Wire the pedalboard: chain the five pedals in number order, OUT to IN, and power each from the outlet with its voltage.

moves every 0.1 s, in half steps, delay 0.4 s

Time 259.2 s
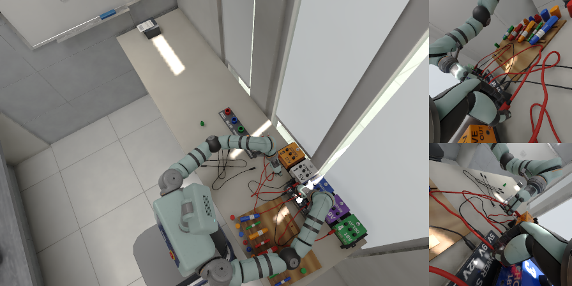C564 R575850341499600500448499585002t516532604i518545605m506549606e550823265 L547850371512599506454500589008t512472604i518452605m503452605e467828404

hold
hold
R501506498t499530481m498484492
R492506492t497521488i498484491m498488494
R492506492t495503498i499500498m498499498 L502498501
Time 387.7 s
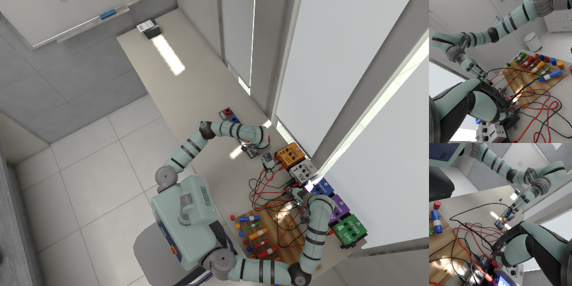C564 R563810322500600500449500586006t512530604i517548605m504549605e554802248 L535808358501600500447500585005t513470605i518452605m503452606e462798408

L495498505 B501459489
B500467491
B500476493
B500487496
hold
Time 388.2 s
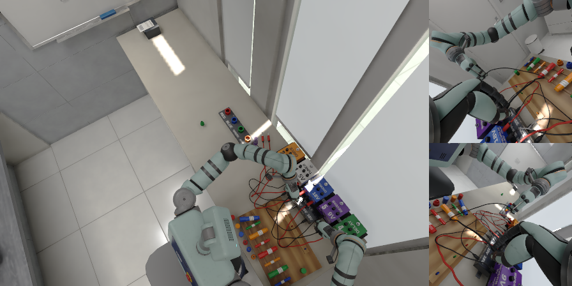C564 R583810288500600500454500589006t512530604i517548605m504549605e570802214 L557809326500600500452500588005t513470605i518452605m503452606e488798380

hold
hold
Lt500488496m500507496
hold
hold
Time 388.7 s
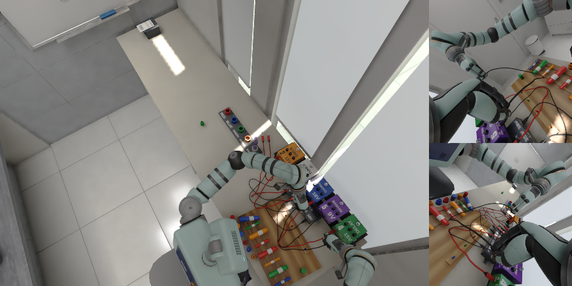C564 R588810278500600500455500589006t512530604i517548605m504549605e575802202 L562808317500600500453500589005t513470605i518452605m503452606e496798369

hold
hold
hold
hold
R513508509500498500500 L505516495507500502500
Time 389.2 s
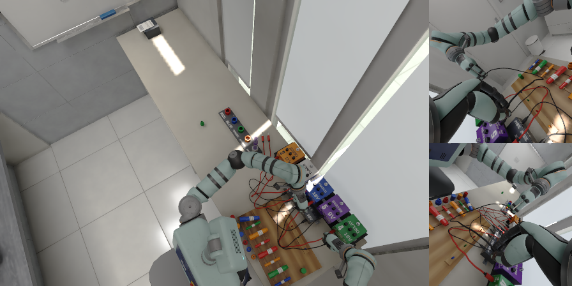C564 R588810278500600500455500589006t512530604i517548605m504549605e575802202 L562808317500600500453500588005t513470605i518452605m503452605e496797369

R530522519500496500500 L514540490516500506500
R542534526500496500500 L522562488524500510500
R547540529499496498500 L525576485526500512500
R544546525 L523584485526502512500
R539548520 L517586485524502510500
